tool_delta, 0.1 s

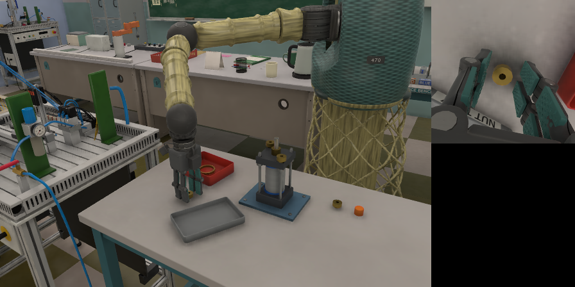R -110 585 917, 0 100 1, 70 -1 72, 42. Base. Camera 607, -2 43 90, 100 5 0

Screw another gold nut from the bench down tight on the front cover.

R500500500500500500468 B500500500
